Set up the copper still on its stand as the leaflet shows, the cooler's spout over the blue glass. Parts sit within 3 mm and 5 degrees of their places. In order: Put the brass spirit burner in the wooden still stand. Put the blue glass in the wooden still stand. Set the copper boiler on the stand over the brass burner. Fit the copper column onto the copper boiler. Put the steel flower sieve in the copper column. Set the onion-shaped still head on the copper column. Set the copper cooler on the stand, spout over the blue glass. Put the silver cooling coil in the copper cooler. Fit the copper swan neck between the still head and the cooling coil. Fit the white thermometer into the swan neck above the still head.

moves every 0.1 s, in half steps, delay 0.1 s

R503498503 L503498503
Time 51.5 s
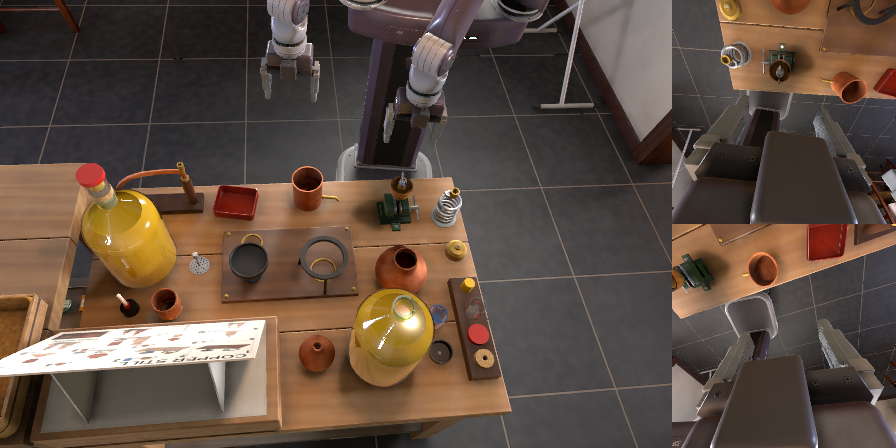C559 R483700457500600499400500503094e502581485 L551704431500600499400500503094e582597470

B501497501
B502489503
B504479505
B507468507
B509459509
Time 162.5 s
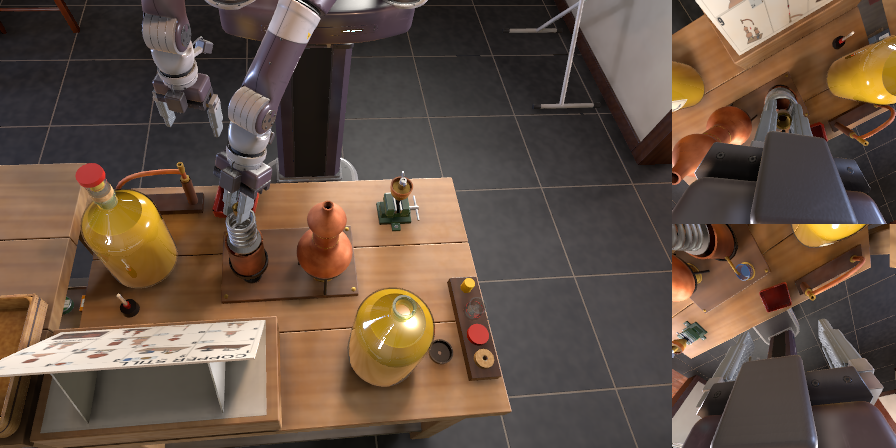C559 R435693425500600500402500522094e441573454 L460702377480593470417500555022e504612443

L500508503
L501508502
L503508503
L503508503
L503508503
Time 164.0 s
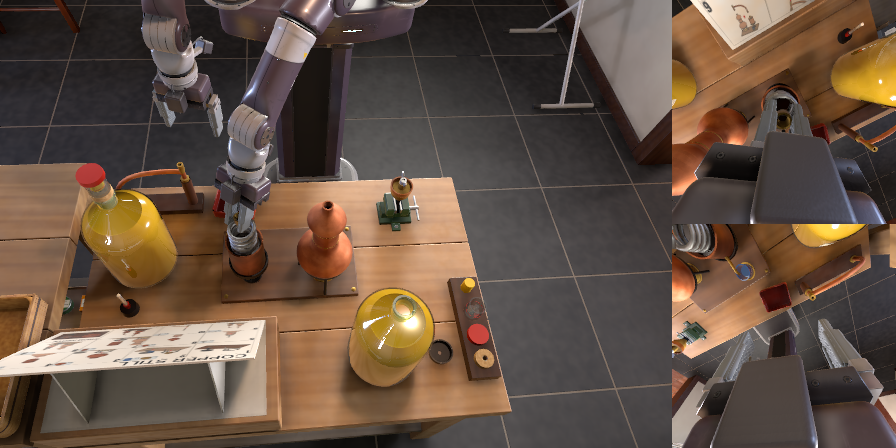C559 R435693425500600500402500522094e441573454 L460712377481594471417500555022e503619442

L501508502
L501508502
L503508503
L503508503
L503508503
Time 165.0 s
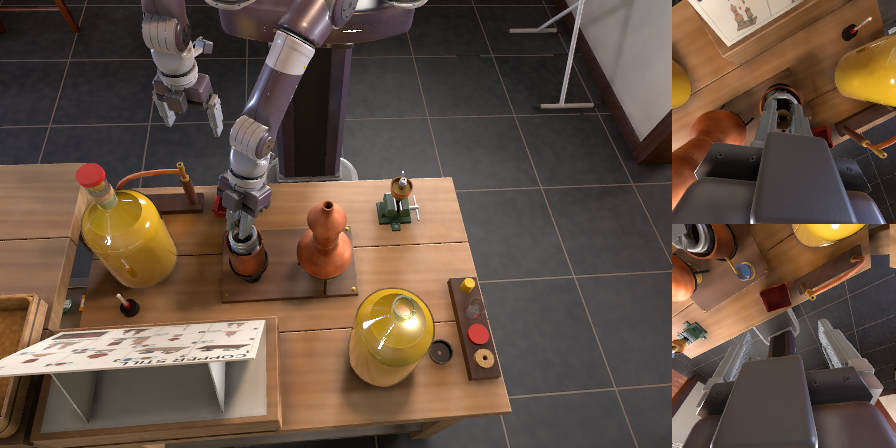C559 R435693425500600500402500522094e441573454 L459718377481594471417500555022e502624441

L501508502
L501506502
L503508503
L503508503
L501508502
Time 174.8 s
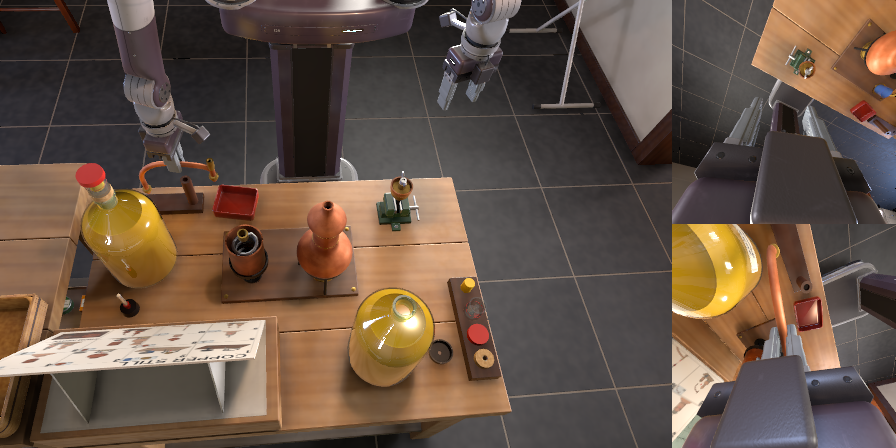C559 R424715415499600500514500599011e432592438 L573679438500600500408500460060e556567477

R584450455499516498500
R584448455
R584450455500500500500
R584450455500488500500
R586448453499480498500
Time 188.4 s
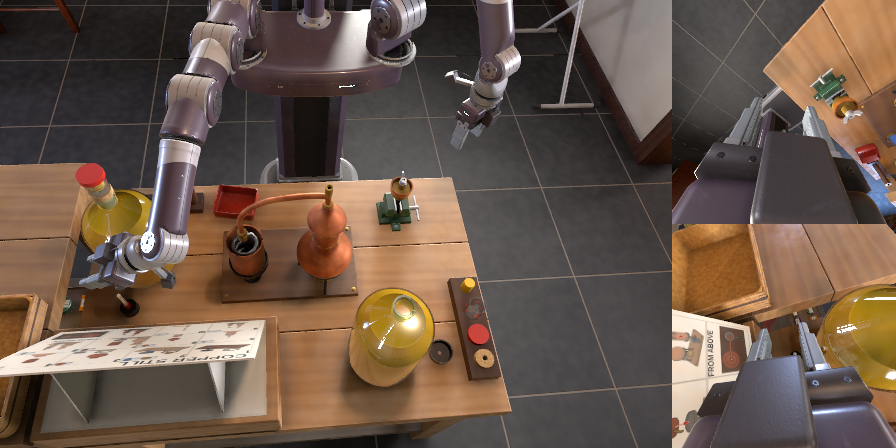C559 R387726354421561503503500600041e441667417 L592723449500600500424500435060e565610481

R500532503e500538500 L498534504e502534499
R500534503e500540500 L500536503e502536496
R500532503e500538500 L501534502e500536500
R500534503e500540500 L501536502e498540501
R500540503e500544500 L500540503e500542500
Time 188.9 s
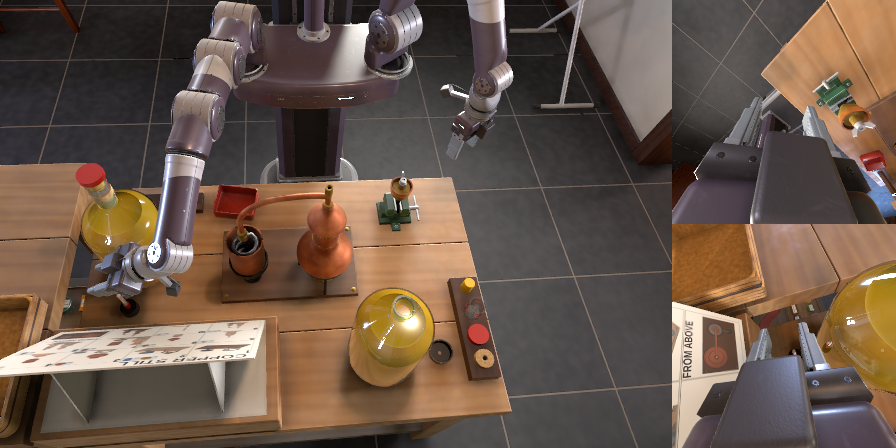C559 R387734354421561503503500600041e441675417 L592732449500600500424500435060e565618481

R500540503e499544498 L498538501e500540500
R500536503e500540500 L500534500e500538497
R501534502e500540500 L501536502e502538499
R501532502e500538500 L500534503e500538500
R500526503e500532500 L500526503e495532504
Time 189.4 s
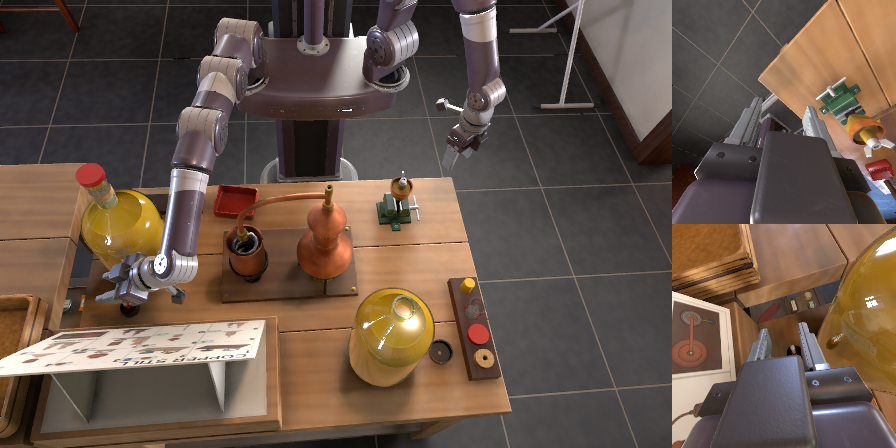C559 R388746354421561503503500600041e441688417 L592744449500600500424500435060e564631482

R500516503e500524500 L500518503e495526504
R500508503 L501510502e498514501
L500502500
hold
L500500503
hold
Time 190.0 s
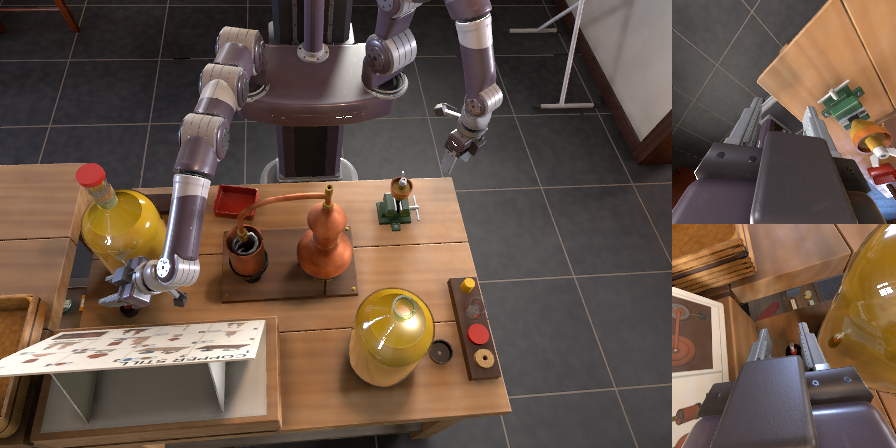C559 R387749354421561503503500600041e441691417 L592746449500600500424500435060e564635482

hold
R499518508
R499538514502502499500
R497548513
R498548507
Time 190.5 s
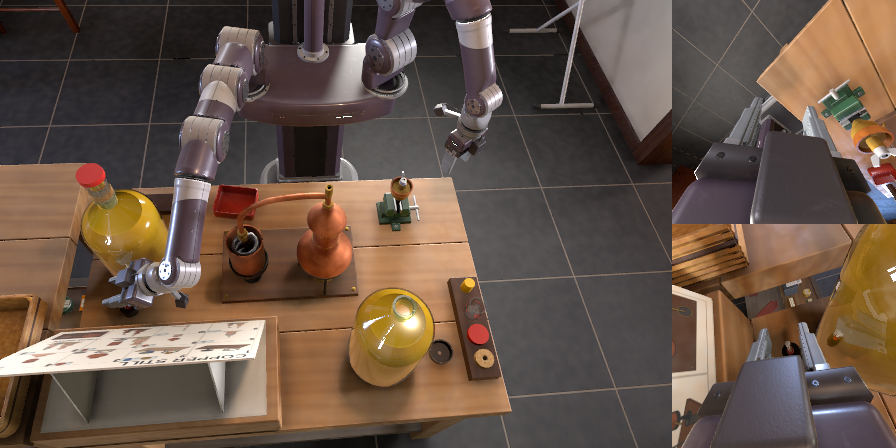C559 R387756356421562504504499600041e441695417 L592746449500600500424500435060e564635482

R500538503
R501526502
R501512502
hold
R500498503
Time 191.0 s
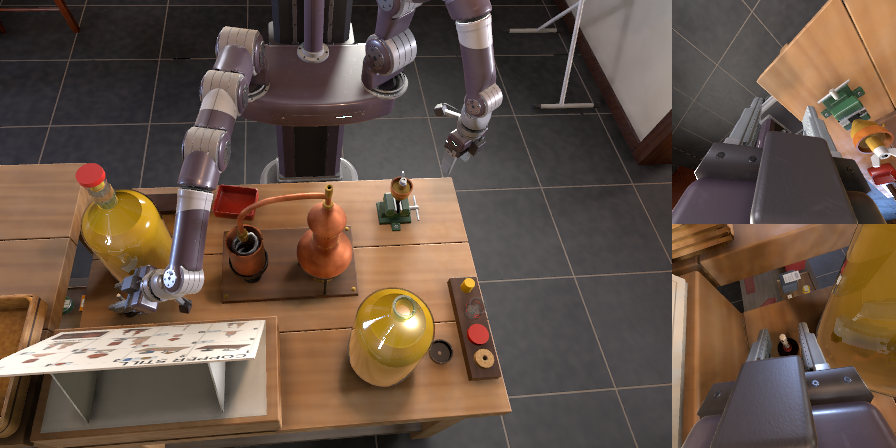C559 R387763356421562504504499600041e441700417 L592746449500600500424500435060e564635482

R500498503499500498465
hold
hold
hold
hold
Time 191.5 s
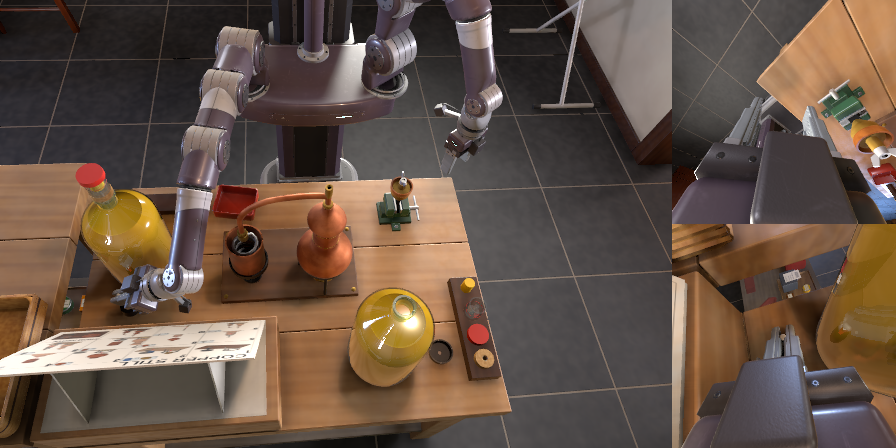C559 R387763356422562504504500600007e441700417 L592747449500600500424500435060e564635482

hold
R501498502498500501497
hold
R500498503500500500500
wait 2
R501470502
R500440500
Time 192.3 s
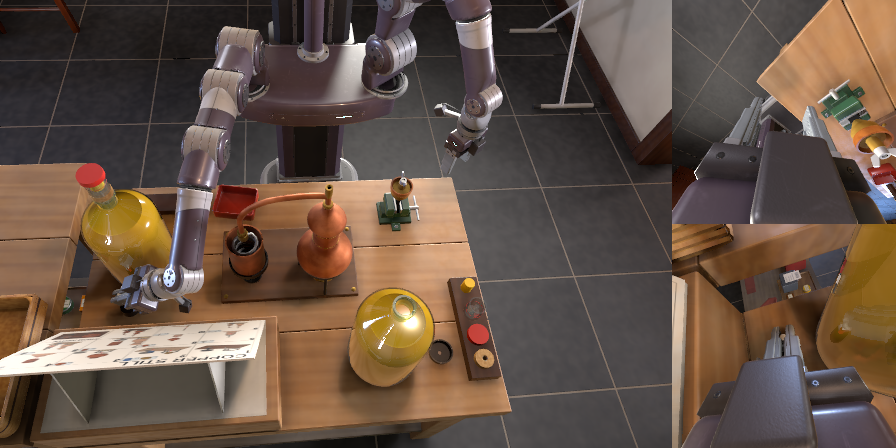C559 R387763356422562504504500600007e441699417 L592747449500600500424500435060e564635482

R501416502500498500500
R500402503500496500500
R500394503500494500500
R498394501500494500500
R501394502500496500500
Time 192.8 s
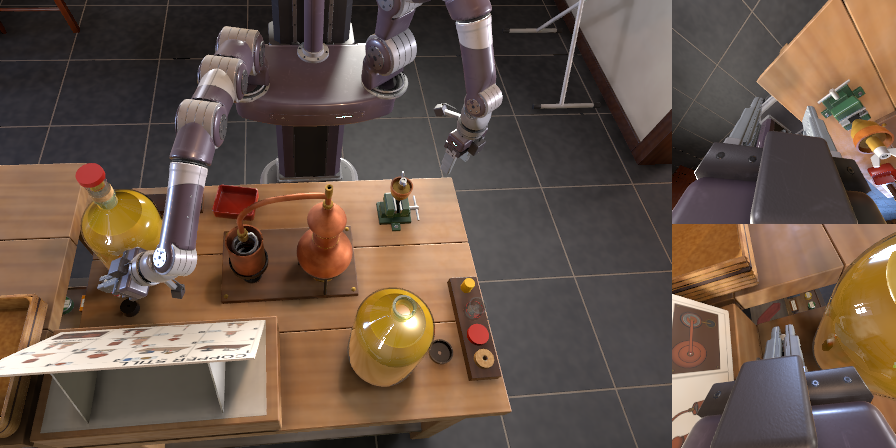C559 R387740356421562501501500600007e441680419 L592747449500600500424500435060e564635482

R507396502500494500500
R517398505500492500500
R526400507500492500500
R539406510501490502500
R554414513501486502500
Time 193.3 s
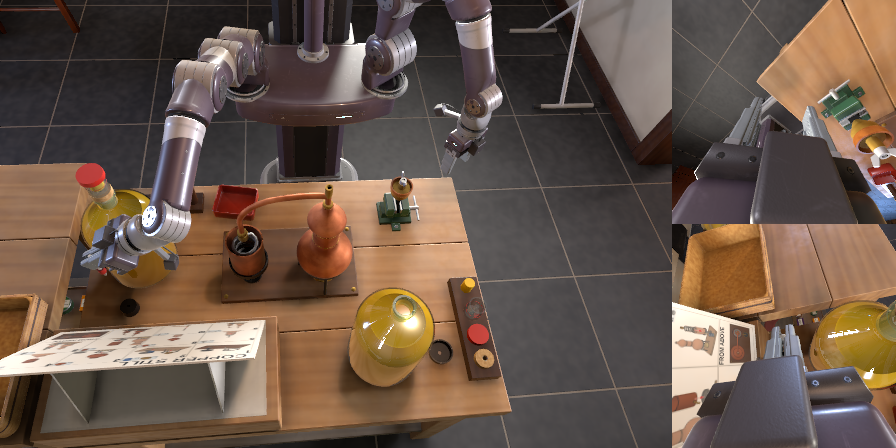C559 R392709356422562494493500600007e445659428 L592747449500600500424500435060e564635482

R568424517500484500500
R579434518500482500500
R588448519500480500500
R592458521502478499500
R593460522502476499500
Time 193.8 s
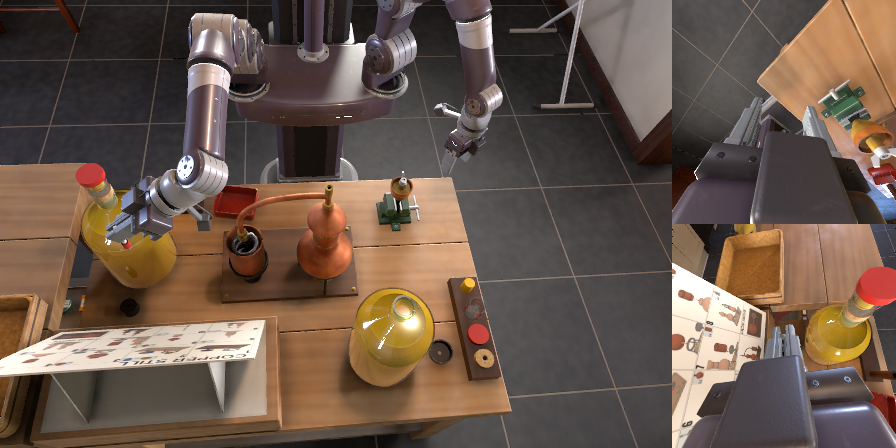C559 R413691361423561480475500597007e455643441 L592747449500600500424500435060e564635482

R594460521499476498500
R596462520499476498500
R596462520502476499500
R594462521502474499500
R594462521500474500500
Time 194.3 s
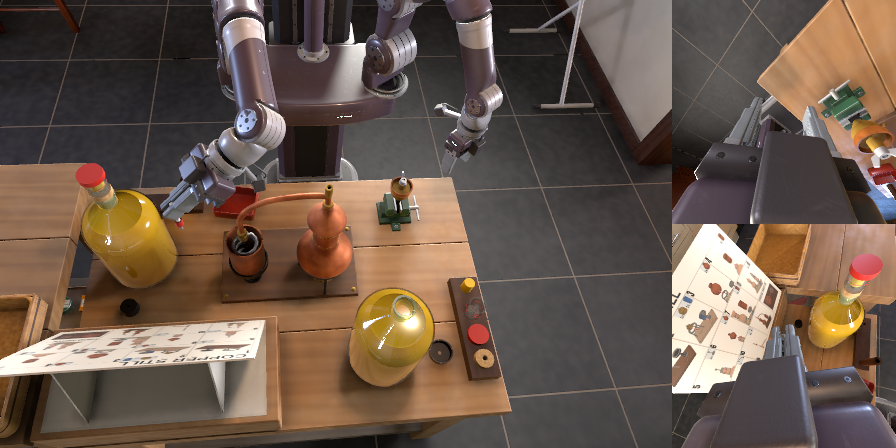C559 R437681366429561465455500589007e462635453 L592747449500600500424500435060e564635482

R596462520500472500500
R596462520502472499500
R596462520502472499500
R596462520499472498500
R597462521499472498500
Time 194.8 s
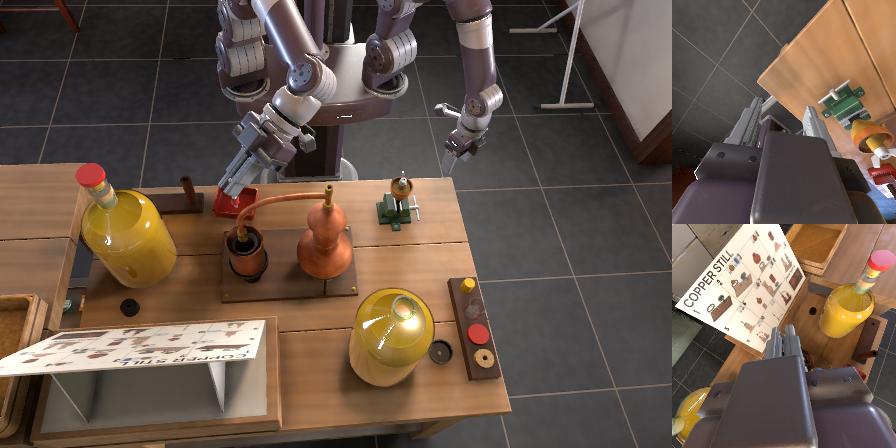C559 R466669372442561446431499573007e468629465 L592747449500600500424500435060e564635482

R599462520500472500500
R599464520500470500500
R597468521502470499500
R592476521500474497500
R582490518499476498500
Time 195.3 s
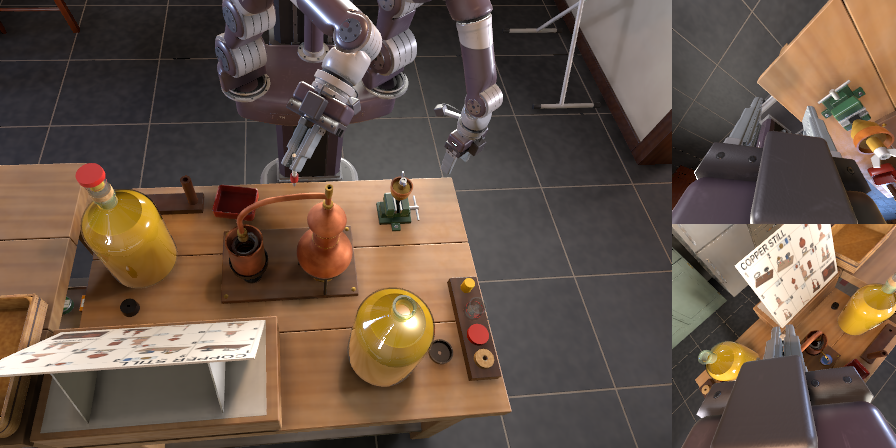C559 R491661377457562434416499554007e472629469 L592747449500600500424500435060e564635482

R557510513500482500500
R531526506500490500500
R511526501
R501514502
R498504501
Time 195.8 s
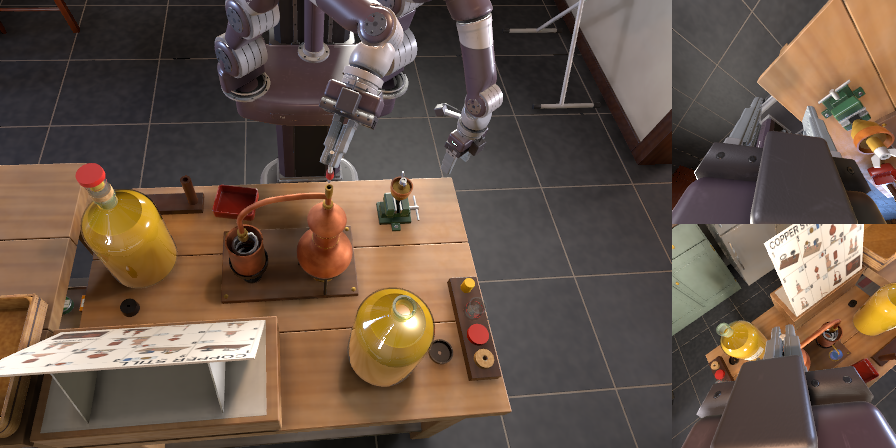C559 R504664380466561428409499542007e476629471 L592747449500600500424500435060e564635482

R497502503
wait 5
R497498503
hold
R496498501
hold
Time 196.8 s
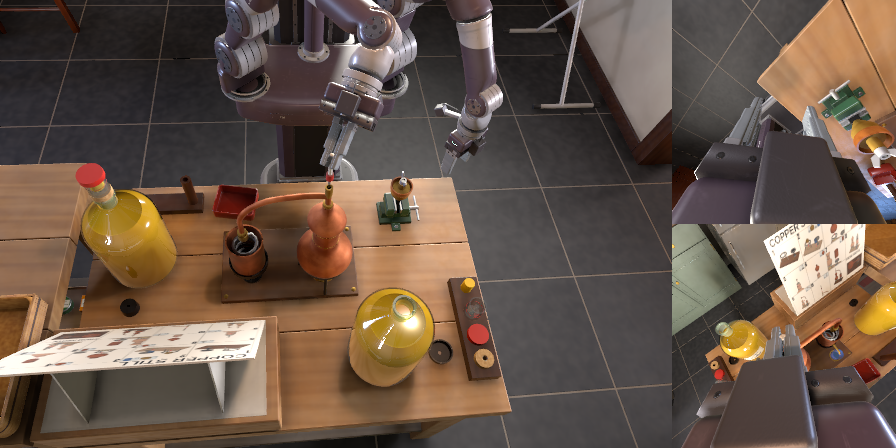C559 R504664380467561428409500542007e476629471 L592747449500600500424500435060e564635482

R497498503
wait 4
R497500503
R498506504500500497500
R498510504
R497508503
